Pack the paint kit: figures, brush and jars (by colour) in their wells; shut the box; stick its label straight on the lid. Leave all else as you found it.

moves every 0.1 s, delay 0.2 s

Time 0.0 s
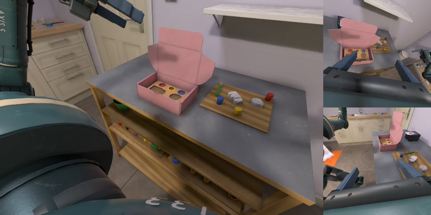C541 R577549291430540560558482580110e613582206 L481518350578552533551477417110e402554321 E539541

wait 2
R498500502498500501500
R495500505495501502500
R492500508492502502500
R488501510489502503500
R485501512486503504500
R482501514483504504500
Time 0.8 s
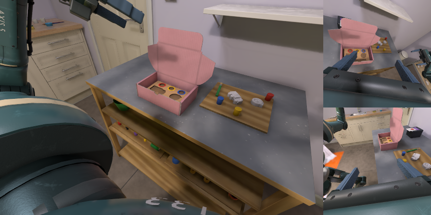C541 R574549294430543557560491580110e614580209 L481518350578552533551477417110e402554321 E539541

R480501515481506502500
R478503516479508501500
R477504517477510500500e502473528
R478505517476513499500e501468528
R479506516476516496500e499466528
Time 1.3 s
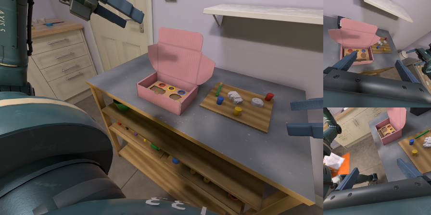C541 R563550302433558547568521570110e615572222 L481518350578552533551477417110e402554321 E539541

R481508515477519494500e496464528
R485509515479522492500e494462526
R490509514481524490500e492460524
R495508513484527489500e491458521
R499507512487529488500e490459516
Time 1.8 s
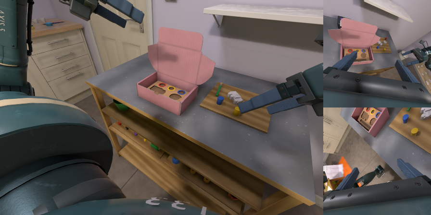C541 R553554311456582536589535529110e613553237 L481518350578552533551477417110e402554321 E539541

R504505511491529487500e487459515
R509503511494528487500e486464513
R511501510497527488500e486467510
R513499508500526489500e487469506
R514497507502523489500e488472504
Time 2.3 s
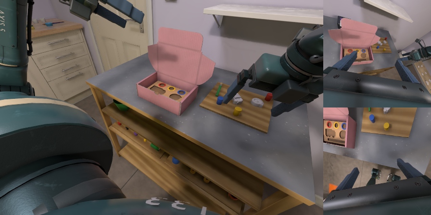C541 R554557317495594532595514473110e607531247 L481518350578552533551477417110e402554321 E539541

R513496506503519491500e489477503
R511496505503515493500e491482502
R508496503502511495500e493488501
R505497502502507497500e495492501
R503499501501503498500
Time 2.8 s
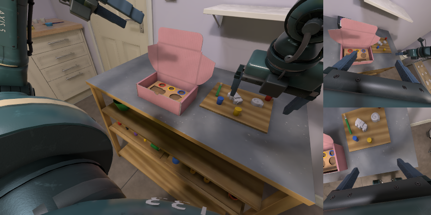C541 R561556320523592533580501440110e600517249 L481518350578552533551477417110e402555321 E539541

hold
hold
hold
B502503505
B508509517
B515516532
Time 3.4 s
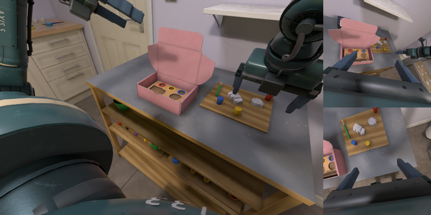C541 R562555321527591533578500437110e599515249 L481518350578552533551477417110e402554321 E539541

B521523546
B526529557
B529533563
B530535565
B529534564
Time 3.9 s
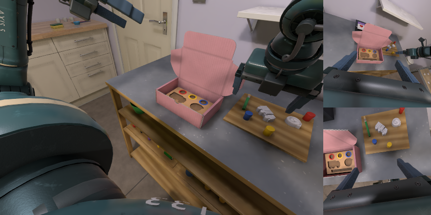C541 R562555321527591533578500437110e600515244 L481518350578552534551477417110e405554321 E539541

B526530559
B522525550
B517519538
B510512524
hold
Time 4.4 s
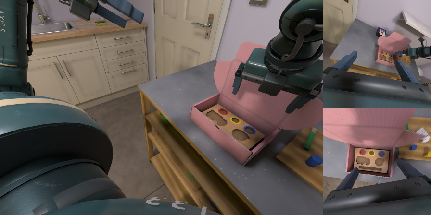C541 R562555321527591533578500437110e600515246 L481518350578552533551477417110e404554321 E539541

hold
hold
hold
hold
hold
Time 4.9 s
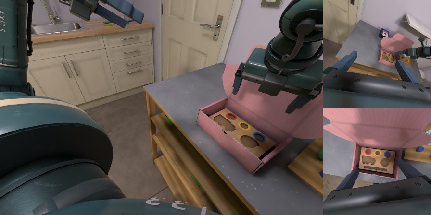C541 R562555321527591533578500437110e599515249 L481518350578552533551477417110e402554321 E539541

hold
E491498
E468495
E436489
E403484
E377479
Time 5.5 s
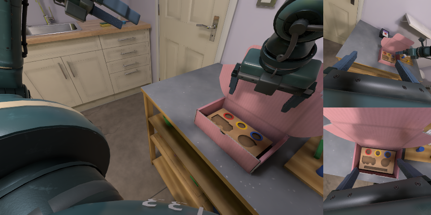C541 R558555323525591534580500440110e598515253 L476518349577552537554477419110e398555317 E537541

E362476
E360476
E372478
E397482
E432488
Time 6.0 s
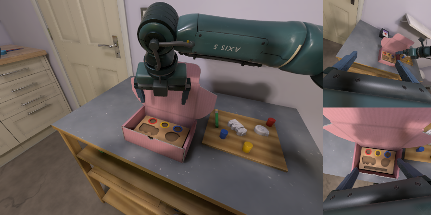C535 R491557339500591542600500499110e565517306 L410520311540552575591477467110e366557239 E501535

hold
hold
hold
hold
hold
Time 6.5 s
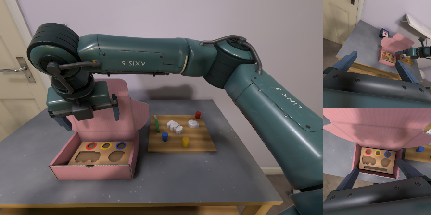C531 R452559328485591540593500536110e532519324 L386522272510552585597477503110e371558189 E479531

hold
R502501501
R514503506502496501500
R529507512504493502500
R541510514505491503500
R547513514505491503492
R550515515504492502500
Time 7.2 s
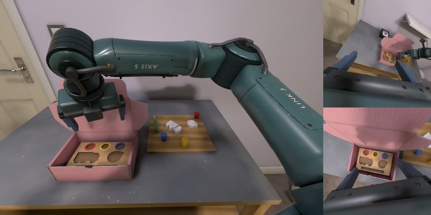C531 R457560330481589541591500541110e540520327 L386522272510552585597477503110e372558189 E479531

R549516517504492502487
R547517520505492503500
R544519523505493503491
R541520528504494503500e554521480
R537521532504494503489e548519477
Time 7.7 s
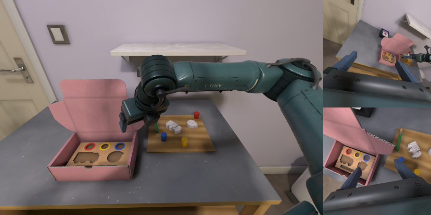C531 R483568340469583546583500556094e574530327 L386522272510552585597477503110e372558189 E479531

R534522536505493504500e542518475
R530522539506493505486
R525519542507493506500
R521517543507494506500
R517516536504496504500
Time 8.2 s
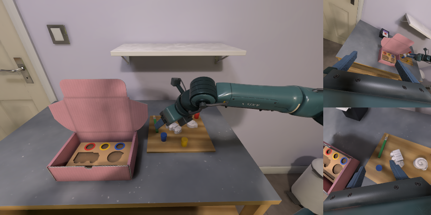C531 R503580358457576548575500566065e600541315 L386522272510552585597477503110e372558189 E479531

R512514526
R505508513
R501502504
hold
hold
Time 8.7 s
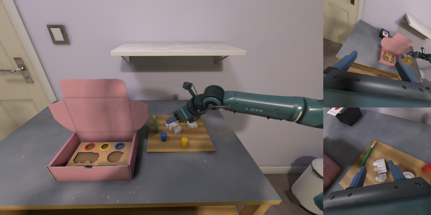C531 R511588375450571550571501571062e604546311 L386522272510552585597477503110e372558189 E479531

hold
hold
R500509502
R500517504500499500500
R500520503
R500518501
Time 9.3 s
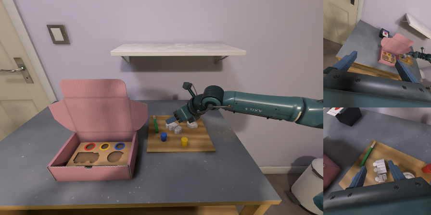C531 R511589375450571550571500571062e604546311 L386522272510552585597477503110e372558189 E479531

R500514500
R500510500
R500506500
hold
hold
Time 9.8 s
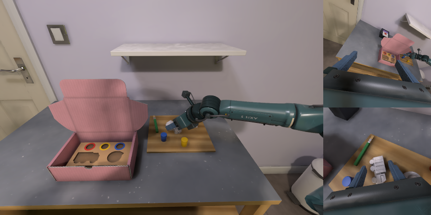C531 R511597376450571549570500571062e603549312 L386522272510552585597477503110e372558189 E479531

R500500500500500500476
hold
hold
hold
hold
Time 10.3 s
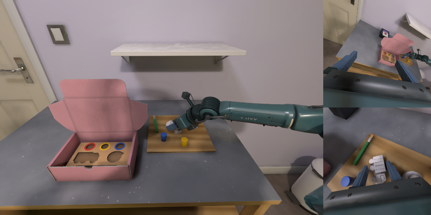C531 R511598376450571550570500571047e603549312 L386522272510552585597477503110e372558189 E479531

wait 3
R493486491500499500500
R484474480500496499500e499490502
R478473465499490498500e499488502
R476477453497485497500e499491501
R478477448498483497500e500491499
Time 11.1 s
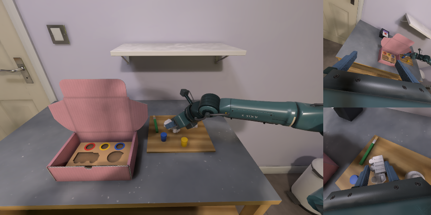C531 R507593372449571548569500573043e603547312 L386522272510552585597477503110e372558189 E479531

R480476446498482498500e499490500
R477476448499482500500e498492502
R470477452500481502500e490491508
R460484459500481502500
R451491468501481503500
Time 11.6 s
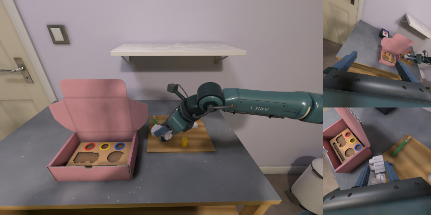C531 R495580344440574529543500590043e602542313 L386522272510552585597477503110e372558189 E479531

R445501478501483503500
R443507487500484503500
R442511493500486502500e447504523
R442514497500489502500
R443516501500493501500
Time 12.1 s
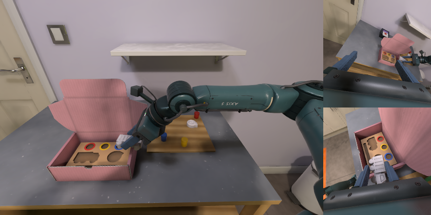C531 R469577328431572507511500599043e582541325 L386522272510552585597477503110e372558189 E479531

R446518505500497500500
R452519506501499500500
R461519506
R478517504
R493513503
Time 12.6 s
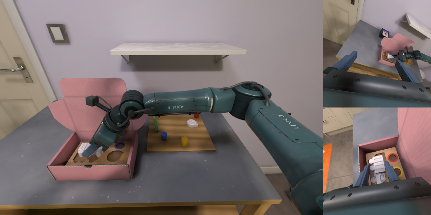C531 R439585328430571498498500600043e553545332 L386521272510553585597477503110e372557189 E479531

R500507503
hold
hold
hold
hold
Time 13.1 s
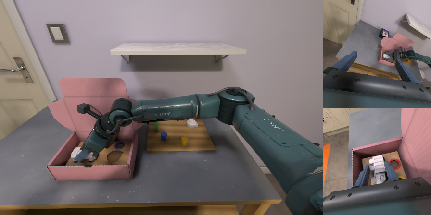C531 R433590329430571499498500600043e547548331 L386521272510552585597477503110e372557189 E479531

R500500500
R500501501
R501503502
R501504502
hold
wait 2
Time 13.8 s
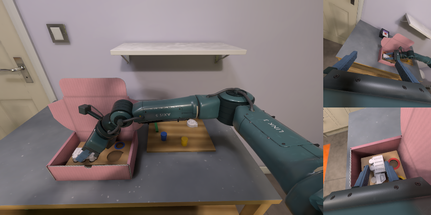C531 R433592330430571499498500600043e547549331 L386521272510552585597477503110e372557189 E479531

R500502500500501500500
R499505500
R499506500
R500505500
R500503500
hold
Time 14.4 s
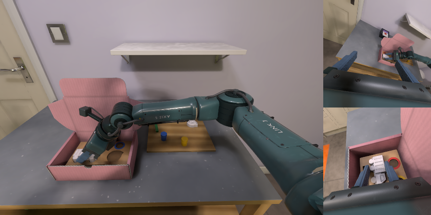C531 R433594330430571499499500600043e547550331 L386521272510552585597477503110e372557189 E479531

hold
R500500500500500500510
R500500500500500500507
hold
hold
R500499500
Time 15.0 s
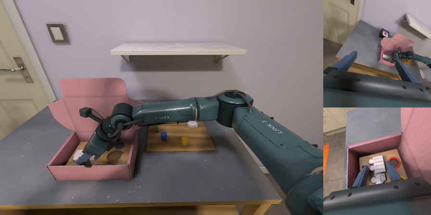C531 R433594330430571499499500600050e547550331 L386521272510552585597477503110e372557189 E479531

R500494500
R503487499
R514481498500501500500e516485501
R527478497500504500500
R541480499500511500500
R551484503499519499500
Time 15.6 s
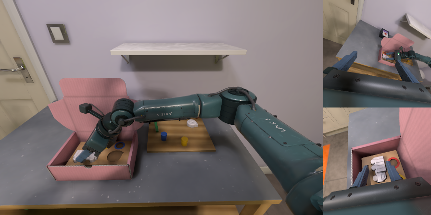C531 R436589330430571500500500600050e550547332 L386521272510552585597477503110e372557189 E479531

R556487507499523498500
R557489509499524497503
R558492512499523497500
R558494516499523497500e542492483
R557496520498524497500
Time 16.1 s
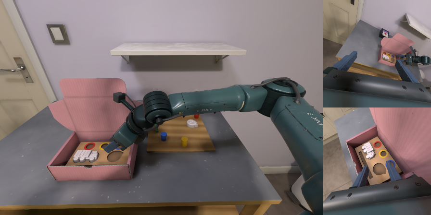C531 R463581332435572523533500594053e573540328 L386521272510552585597477503110e372558189 E479531

R556498525498525497505
R553501531498525497500
R550503536498524497503
R546506540498521498500e521500485
R544507542499517499500
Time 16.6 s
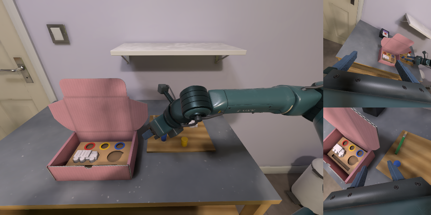C531 R493579344454576546571500571058e594539319 L386521272510552585597477503110e372558189 E479531

R543507542500513499500
R543508541501510499500
R542509539501507500500
R541510536501505500503
R534511529501504500500
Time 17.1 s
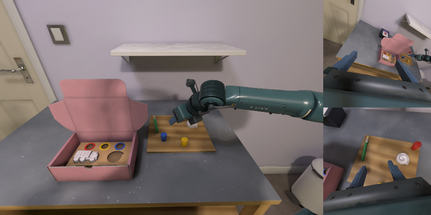C531 R517583366470577556589500547061e604542310 L386522272510552585597477503110e372558189 E479531

R525511522
R513507512500501500500
hold
hold
hold
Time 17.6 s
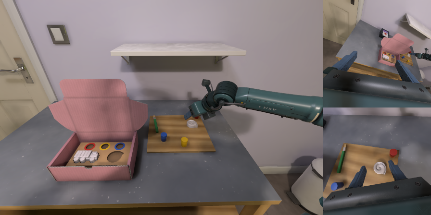C531 R533588381473577559591500541064e609544305 L386522272510552585597477503110e372558189 E479531

R500509502
R500517504
R501520504
R500517502e500500502
R500514500
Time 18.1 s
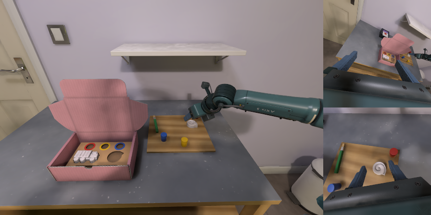C531 R533592382474577559591500541064e609545306 L386522272510552585597477503110e372558189 E479531

R500509500
R501506499
hold
R500500500
R500500500500500500475
